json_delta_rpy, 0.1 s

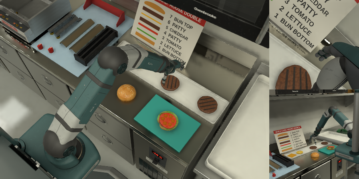R 705 -74 81, 2 0 -100, 99 -14 2, 96, tips 15 -17 120, 21 110 121, 4 111 123. Base. Camera -46 -446 1207, 42 35 -84, 61 -79 -3

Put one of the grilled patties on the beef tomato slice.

{"arm": {"position": {"x": 0.2, "y": 0.5, "z": -9.8}, "rotation": {"roll": -0.1, "pitch": -0.5, "yaw": 0.1}}}
